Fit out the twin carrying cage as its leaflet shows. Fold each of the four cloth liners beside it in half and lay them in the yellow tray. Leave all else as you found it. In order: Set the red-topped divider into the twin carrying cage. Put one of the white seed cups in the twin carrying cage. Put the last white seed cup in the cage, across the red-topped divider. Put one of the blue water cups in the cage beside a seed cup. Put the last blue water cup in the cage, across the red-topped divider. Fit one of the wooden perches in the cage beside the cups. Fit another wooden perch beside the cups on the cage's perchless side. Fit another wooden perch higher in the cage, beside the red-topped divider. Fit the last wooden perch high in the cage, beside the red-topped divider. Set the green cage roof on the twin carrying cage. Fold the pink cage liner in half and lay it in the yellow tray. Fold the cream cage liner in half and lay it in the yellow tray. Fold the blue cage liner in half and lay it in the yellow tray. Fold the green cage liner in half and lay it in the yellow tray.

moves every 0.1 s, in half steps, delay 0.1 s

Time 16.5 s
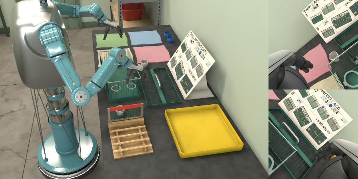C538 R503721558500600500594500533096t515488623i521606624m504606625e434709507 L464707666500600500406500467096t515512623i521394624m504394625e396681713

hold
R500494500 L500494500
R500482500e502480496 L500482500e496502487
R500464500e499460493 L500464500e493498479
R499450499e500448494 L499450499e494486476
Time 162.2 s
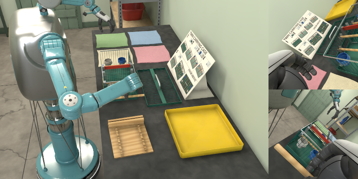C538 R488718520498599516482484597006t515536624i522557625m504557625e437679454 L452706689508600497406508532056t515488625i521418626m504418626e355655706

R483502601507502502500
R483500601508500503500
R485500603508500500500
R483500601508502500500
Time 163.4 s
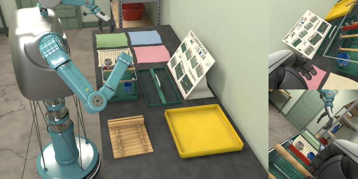C538 R477718587495595531485468594006t515536624i522557625m504557625e455705494 L452706689508600497406508532056t515488625i521418626m504418626e355655706

R485512583507502502500
R488524563
R493530534503500500500
R498526513
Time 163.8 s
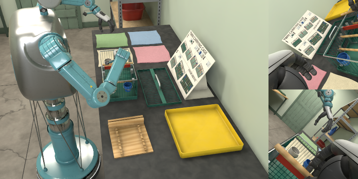C538 R474720603495594534486465593006t515536624i522557625m504557625e456708503 L452706689508600497406508532056t515488625i521418626m504418626e355655706

R500518500
Rt503518494
hold
R500500500
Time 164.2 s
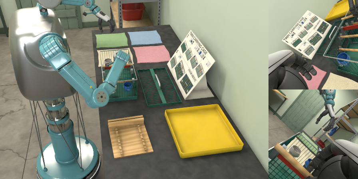C538 R474724604495593535486464592006t516536624i522557625m504557625e454710504 L452706689508600497406508532056t515488625i521418626m504418626e355655706

hold
R500502500
R500506500500498497500
R500516500502496496500
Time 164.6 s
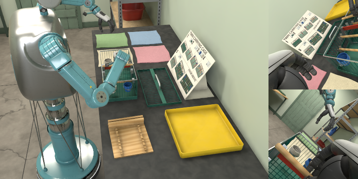C538 R474724604495593535486464592006t516536624i522557625m504557625e454710504 L452706689508600497406508532056t515488625i521418626m504418626e355655706

R500532500
R500540500
R500536500
R500528500
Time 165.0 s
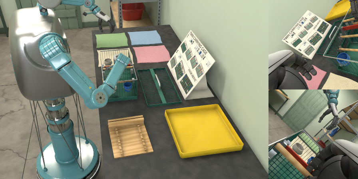C538 R474731604496593536483464592006t516536624i522557625m504557625e452711504 L452706689508600497406508532056t515488625i521418626m504418626e355655706

R500524500
R500522500
R500520500
R500514500
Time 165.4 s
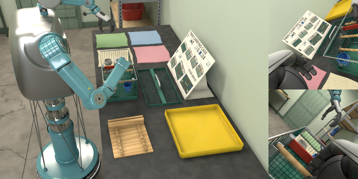C538 R474736604496593536483464592006t516536624i522557625m504557625e450712503 L452706689508600497406508532056t515488625i521418626m504418626e355655706

hold
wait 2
Rt501511497i499493498m500496499
Rt500502500i500499500m500499500
Rt500499500i500501500m500501500
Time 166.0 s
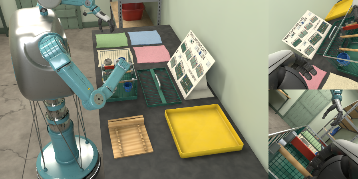C538 R474737604496593536483464592007t516535624i522558625m504557626e450712503 L452706689508600497406508532056t515488625i521418626m504418626e355655706

Rt500499500i500501500m500502500
Rt500499499i500502499m500502499
Rt500498499i500503499m500503499
Rt500495500i500505500m500505500
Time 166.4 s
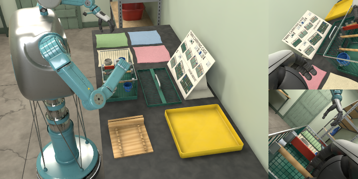C538 R474737604496593536483464592011t516533624i522560625m504559625e450712503 L452706689508600497406508532056t515488625i521418626m504418626e355655706

Rt500496500
Ri499502501m500503500
Rt499500500i499501500
hold
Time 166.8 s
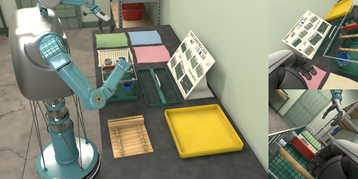C538 R474737604496593536483464592020t516529624i521564625m504564625e450712503 L452706689508600497406508532056t515488625i521418626m504418626e355655706

hold
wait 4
R500492500t500499500i500501500m500501500
R500478500
R501458499
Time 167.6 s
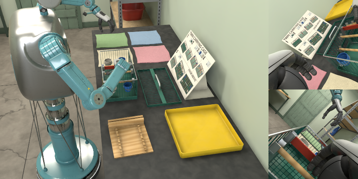C538 R474736604496593536483464592020t515529624i521565625m504565625e450712503 L452706689508600497406508532056t515488625i521418626m504418626e355655706

R503442494
R510426490499506501500
R520418489497514503500
R533436494496524504500
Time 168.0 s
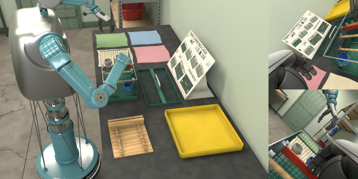C538 R475723603497594535486465593021t515529624i521565625m504565625e455708503 L452706689508600497406509532056t515488625i521418626m504418626e355655706

R542462498496532504500
R547482500494536506500
R548492501494538506500
R549498503493538504500
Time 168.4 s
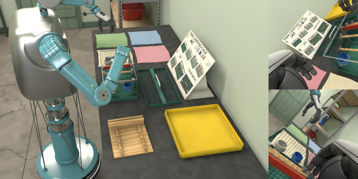C538 R484715602501595532509468594021t515529624i521565625m504565625e458706505 L452706689508600497406508532056t515488625i521418626m504418626e355655706

R548498504493538504500
R549498503493536504500
R548498504494536506500
R549498503493538504500e502502534
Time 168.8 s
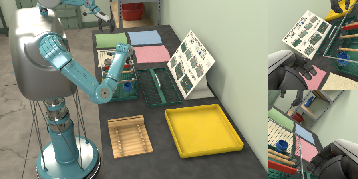C538 R495715603506596526535474590021t515529624i521565625m504565625e459706510 L452706689508600497406508532056t515488625i521418626m504418626e355655706

R548496504494538503500
R548496504494538503500
R549498503493538504500
R549498503493536504500
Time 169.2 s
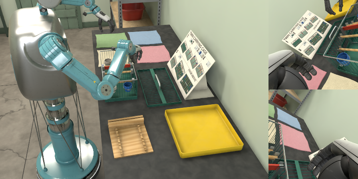C538 R505714603509598520559479578021t515529624i521565625m504565625e461706518 L452706689508600497406508532056t515488625i521418626m504418626e355655706

R548498504494536506500
R548498504494538506500
R549498503493538504500e520476536
R549502503493538504500e528468526
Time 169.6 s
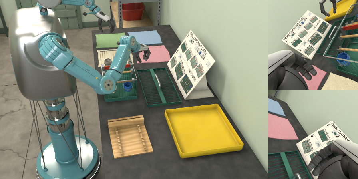C538 R514714604509599514577485562021t515529624i521565625m504565625e462703524 L452706689508600497406508532056t515488625i521418626m504418626e355655706

R551506504493536504500e529462525
R552514503494536503500e525462529
R552524503494536503500e515470536
R549540503494534503500
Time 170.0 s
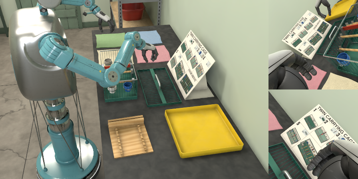C538 R525716604508599506591490540021t515529624i521565625m504565625e468696530 L452706689508600497406509532056t515488625i521418626m504418626e355655706

R545554501497528503500
R534564501499520501500
R524568499500512500500
R518568499499508499500
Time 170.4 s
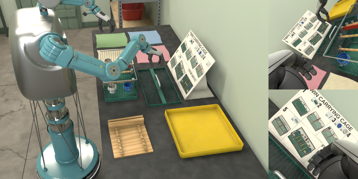C538 R535728604506600502598493520021t515529624i521565625m504565625e467694539 L452706689508600497406508532056t515488625i521418626m504418626e355655706

R516564499499506499500
R511550500500504500500
R506532500
R504516499501502499500
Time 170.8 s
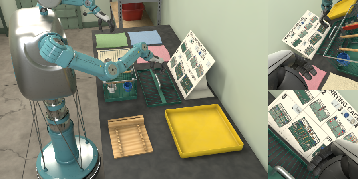C538 R538739604507600501598493516021t515529624i521565625m504565625e466695541 L452706689508600497406508532056t515488625i521418626m504418626e355655706

hold
hold
R499498501
hold
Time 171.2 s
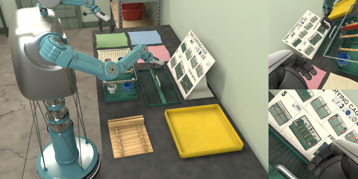C538 R538741604507600501599493515021t515529624i521565625m504565625e465695542 L452706689508600497406508532056t515488625i521418626m504418626e355655706

R500504500t500498500i500502500m500502500
R500514500
R500526500
R500538500
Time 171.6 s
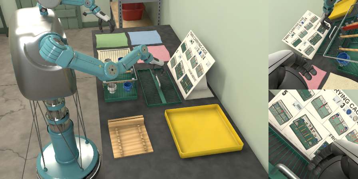C538 R538744604507600501599493515025t515527624i521567625m504567625e465695542 L452706689508600497406508532056t515488625i521418626m504418626e355655706

R500540500499500501500
R499534501
R500520500
R500510500
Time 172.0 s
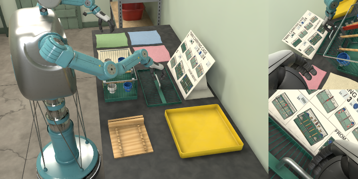C538 R538750604506600501599494515025t515527624i521567625m504567625e464696544 L452706689508600497406508532056t515488625i521418626m504418626e355655706

hold
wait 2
Rt500506500i500496500m500495500
hold
Ri500496500m500495500
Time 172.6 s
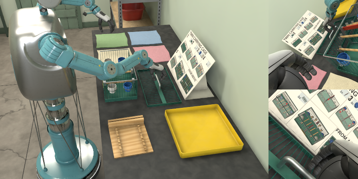C538 R538751604506600501599494515023t515528624i521566625m504566625e464696544 L452706689508600497406508532056t515488625i521418626m504418626e355655706

Rt500505500i500496500m500495500
Rt500504500i500496500m500495500
Rt500504500i500496500m500495500
R500500500t500499500i500496500m500495500
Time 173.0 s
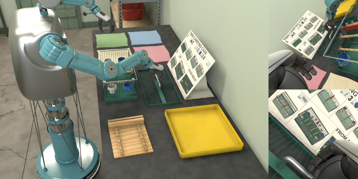C538 R538751604506600501599494515011t515534625i521560625m504559625e464696544 L452706689508600497406509532056t515488625i521418626m504418626e355655706

Ri500496500m500500499
Ri500495500m500500499
Rt501510498i500497499m500496499
Rt502523492i499489495m501491497
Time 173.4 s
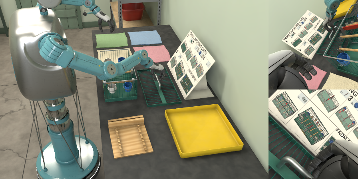C538 R538751604506600501599493515010t515532625i521557626m504558625e464696544 L452706689508600497406508532056t515488625i521418626m504418626e355655706

Rt504533485i499481490m501488494
Rt504534483i499479489m501487493
hold
Ri495480490
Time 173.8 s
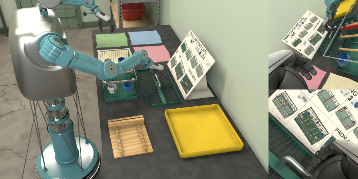C538 R538751604506600501599494515006t516536624i525556625m504557625e464696544 L452706688508600497406508532056t515488625i521418626m504418626e355655706

Rt505533484m501487494
hold
hold
R500492500
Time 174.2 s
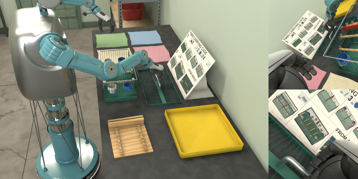C538 R538751604506600501599494515006t515536624i521556625m505557625e464696544 L452706689508600497406508532056t515488625i521418626m504418626e355655706

R500484500
R500476500
R500472500
R500462500
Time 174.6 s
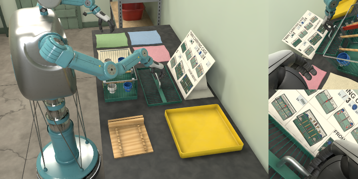C538 R538748604506600501599494515006t515536624i521556625m505557626e464696543 L452706689508600497406508532056t515488625i521418626m504418626e355655706

R501454501m500486493
R501448501e514488489
R500448500
R500458500
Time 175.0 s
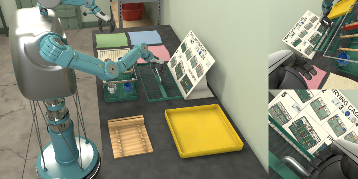C538 R538737604507600501599493515006t515536624i521556625m506557626e467694541 L452706689508600497406508532056t515488625i521418626m504418626e355655706

R500472500
R500486500
hold
R500498500
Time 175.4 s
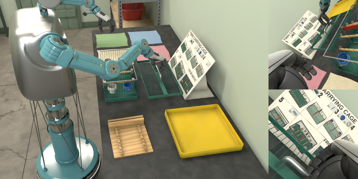C538 R538733604506600501599493515006t515536624i521556625m506557626e467693541 L452706689508600497406509532056t515488625i521418626m504418626e355655706

Rt505533484i498481491m499485492
hold
R500494500
R500484500t505535483i491485493
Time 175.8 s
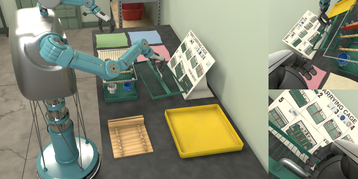C538 R538733604506600501599494515005t515535624i529553624m505557626e467693541 L452706689508600497406508532056t515488625i521418626m504418626e355655706

R500466500
R500446500
R500428500t508534483i498482492
R500420500
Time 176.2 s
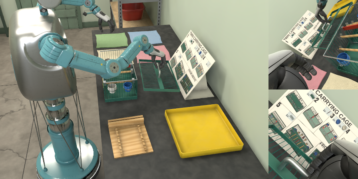C538 R538723604507600501599493515002t516538624i518555625m504554624e469690541 L452706689508600497406508532056t515488625i521418626m504418626e355655706

R493420501t504532484i502480491m501488494
R482428504t502524487i503481491m500497500
R460444507t498494503i505501501m499507505
R436472511t498497503i504498501m499505505
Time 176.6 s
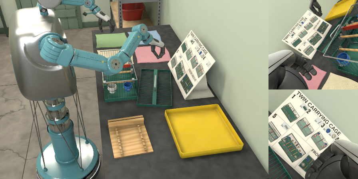C538 R534708605507600501599493515000t517545622i520554625m505546622e471686542 L452706689508600497406508532056t515488625i521418626m504418626e355655706

R419492513i501497501e486526494
R412500515i500495500e483528497
R418502515t501512495i499491496m500496498
R449502510t502526488i498483491m501491495
